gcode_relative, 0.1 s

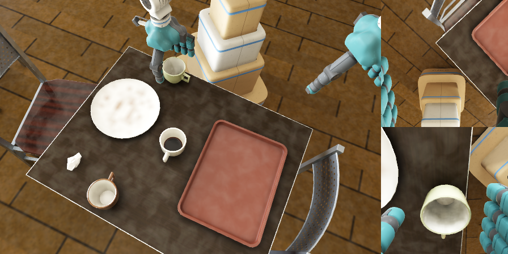R 271 -410 849, 12 11 -99, -64 77 1, 123, tips 0 -76 180, 43 72 183, 14 72 183, -14 72 183, -43 72 183. L 626 -37 1055, 0 0 -100, 0 -100 0, 156, tips 0 97 180, 43 -93 183, 14 -93 183, -14 -93 183, -43 -93 183. Camera 880 -610 1656, -38 19 -90, 36 93 5

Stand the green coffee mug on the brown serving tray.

T1 G91 G1 X0.8 Y1.2 Z-8.7 A0.0 B0.0 C0.0 S114.3
T1 M100 (thumb) 0.0 -4.5 0.0
T1 M100 (index) 0.0 6.8 0.0
T1 M100 (middle) 0.0 6.8 0.0
T1 M100 (ring) 0.0 6.8 0.0
T1 M100 (little) 0.0 6.8 0.0
